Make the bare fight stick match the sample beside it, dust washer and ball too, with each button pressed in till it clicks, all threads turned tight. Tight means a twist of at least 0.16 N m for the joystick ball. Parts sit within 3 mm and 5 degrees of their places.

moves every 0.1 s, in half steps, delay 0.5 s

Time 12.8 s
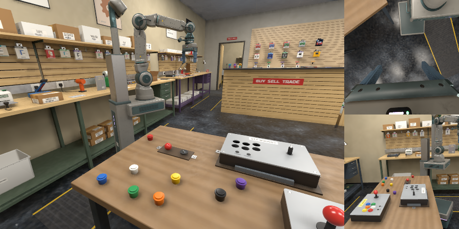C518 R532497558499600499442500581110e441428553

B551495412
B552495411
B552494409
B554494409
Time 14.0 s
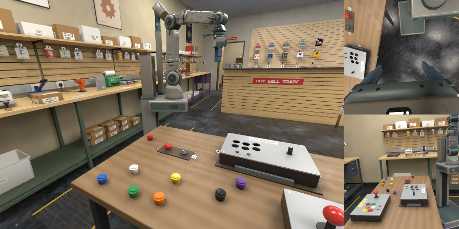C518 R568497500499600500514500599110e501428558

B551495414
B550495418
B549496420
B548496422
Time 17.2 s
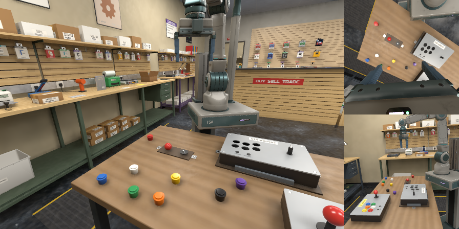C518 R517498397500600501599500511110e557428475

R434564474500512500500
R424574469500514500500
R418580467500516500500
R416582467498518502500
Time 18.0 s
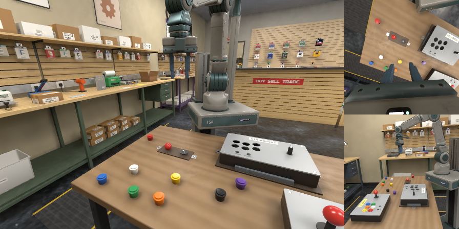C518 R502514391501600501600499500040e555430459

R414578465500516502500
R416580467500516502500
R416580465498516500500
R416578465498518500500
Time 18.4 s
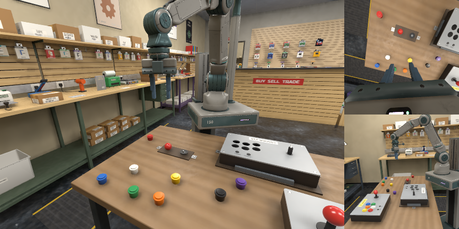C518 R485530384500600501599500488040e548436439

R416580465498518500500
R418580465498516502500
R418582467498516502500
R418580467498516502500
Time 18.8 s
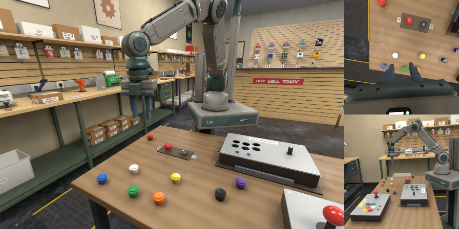C518 R468546378500600501597500477040e536448423

R424578469498516500500
R430574470498514500500
R444564475498512500500
R457554481498510500500
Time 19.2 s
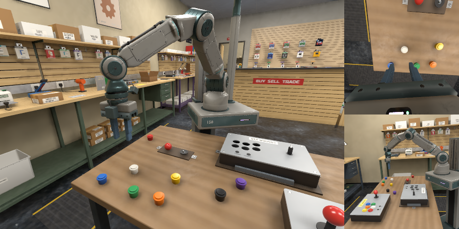C518 R451562371500600501594500466040e522464412

R475538487
R488528495500504502500
R498514498
hold
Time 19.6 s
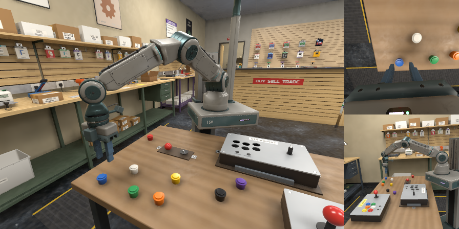C518 R436577365501600501590500456040e508484407

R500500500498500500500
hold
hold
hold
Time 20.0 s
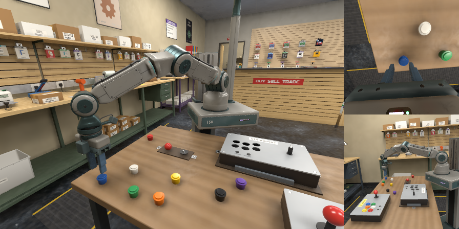C518 R432585363500600501588500452040e502496406

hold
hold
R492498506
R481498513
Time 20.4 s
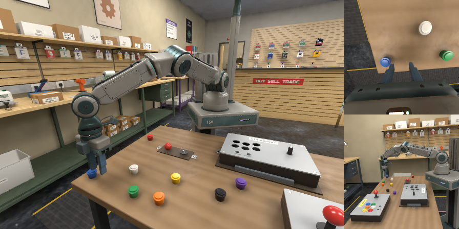C518 R432586363500600500588500452040e502496406

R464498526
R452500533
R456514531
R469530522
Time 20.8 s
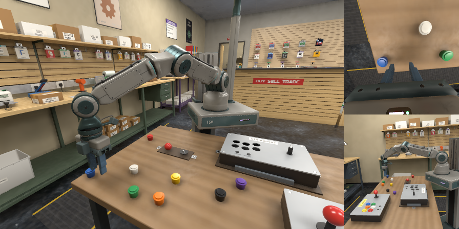C518 R432585363500600500588500452040e502496406

R487532511
R496524504
R500512500
R500506500
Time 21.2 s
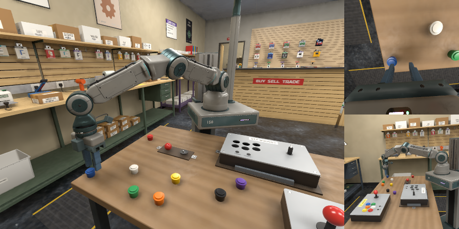C518 R424585368500600500588500452040e498499409

R500506500
hold
hold
R490510505
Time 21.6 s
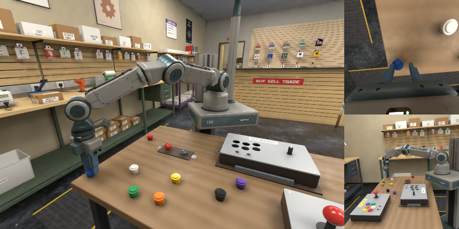C518 R421590370500600500588500452040e494504411

R483512511
R485514509
hold
hold
R506508498
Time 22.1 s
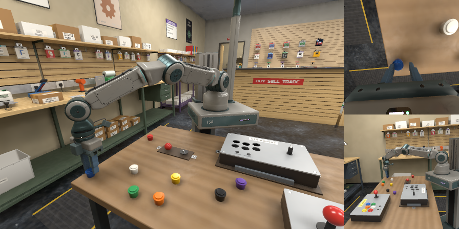C518 R421590370500600500588500452040e494504411

hold
hold
hold
R504496498
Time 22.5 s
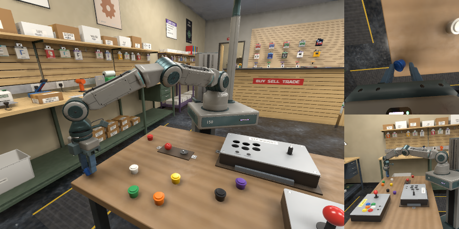C518 R418591372499600500588501452041e492506412

R502484500
R496466504
R492454506
R494472506
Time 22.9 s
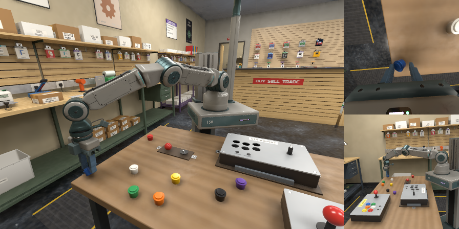C518 R418591372499600500588501452041e492506412

R498500502
R500512502
hold
hold
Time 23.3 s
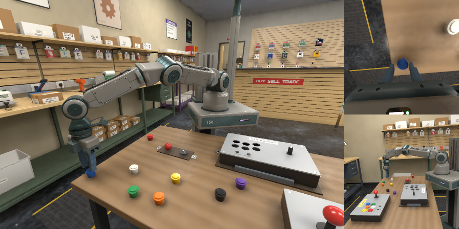C518 R418588371500600500588500452040e492505413

hold
hold
R508506494
R515512487
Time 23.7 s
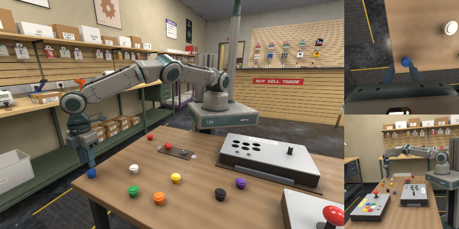C518 R418586372500600500588500452040e492504413

R517522487e513506483
R511524491
R506522498
R502514500
hold
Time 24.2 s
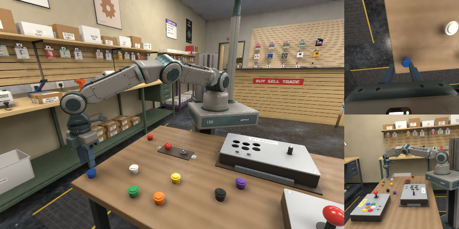C518 R418586372500600500588500452040e492503413

R500502500
hold
hold
hold
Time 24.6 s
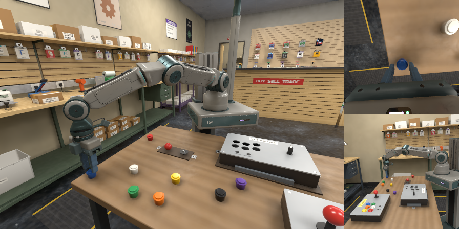C518 R420590370500600500588500452040e494505411

R500500500500500500460
hold
hold
hold
R502494500
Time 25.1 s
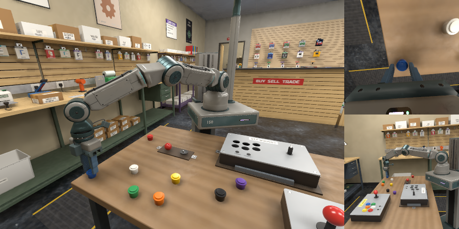C518 R420591370500600500588500452040e494505411

R504482500
R518468501
R542460505
R573460510
R597462512
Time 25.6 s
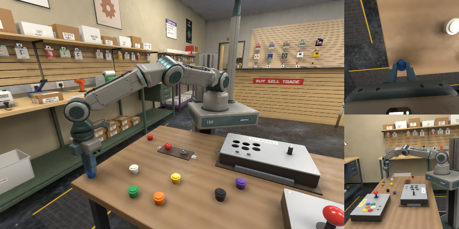C518 R420591370500600500588500452023e494505411

R611466513
R615472515
R615478515
R615482515e580428501
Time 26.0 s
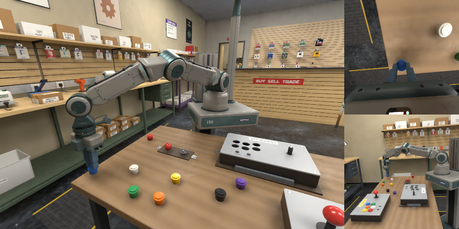C518 R424586371500600500588500452023e497498410

R617482515502500498500
R619484515
R617484517
R617486517
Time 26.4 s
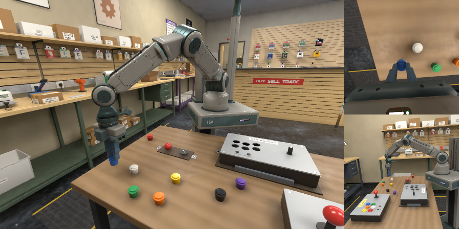C518 R445579374500600499588500452023e513476408

R617488515
R617490515
R617490515
R617490515
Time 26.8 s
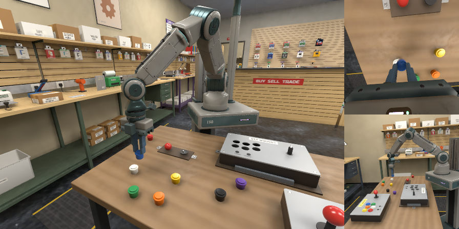C518 R468576377500600500588500452023e529462410

R617490515e570468530
R617490515
R619490515
R619492515
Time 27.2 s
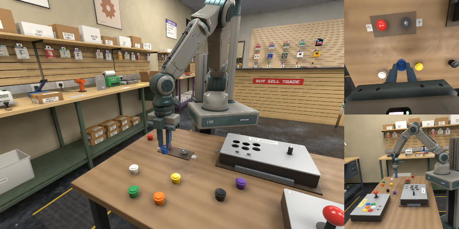C518 R492573381500600500588500452023e543452415

R617492515
R619492515
R619492515
R619494517
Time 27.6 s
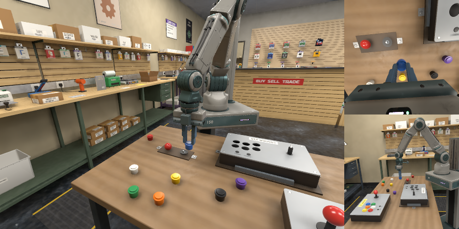C518 R515571384500600500588500452023e556445422

R617494515
R617494517
R615496515
R609500515
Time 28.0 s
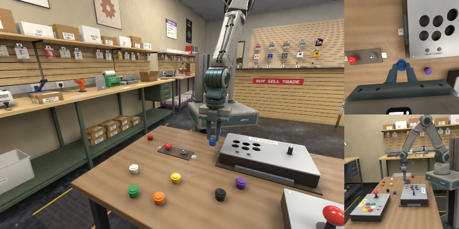C518 R539570388500600500588500452023e568440431

R597502512e543502519
R581506511e539504514
R557510507e528508502
R530516504e515508491
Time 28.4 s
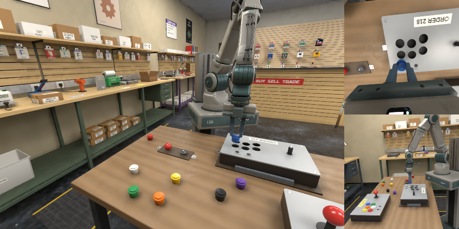C518 R562569391500600500588500452023e577437439

R510516501e509508487
R502510500500500498500e504504492
hold
hold
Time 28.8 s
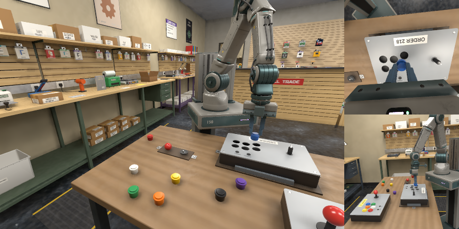C518 R582569394499600500588500452023e586437443

hold
hold
R496502502
R492506504
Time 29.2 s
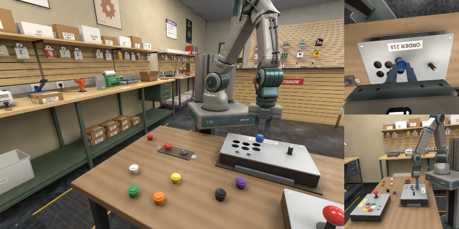C518 R586572395500600500588500452023e588438442

R490512505
R490514505
R494514504
R498510502
R500510500
